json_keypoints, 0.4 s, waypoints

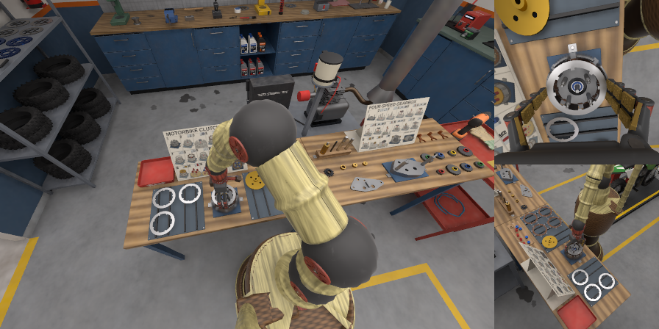R 444 219 80, 0 0 -100, -99 11 0, 120. Base. Camera 48 181 925, 55 -11 -83, -20 -98 0
{"arm": {"points": [443.2, 218.6, 200.3, 513.4, 211.0, 80.6, 374.1, 227.0, 80.0]}, "base": [0.0, 0.0, 0.000]}

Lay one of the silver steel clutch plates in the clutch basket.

{"arm": {"points": [441.7, 217.2, 197.2, 509.4, 210.6, 77.4, 374.7, 224.8, 77.1]}}
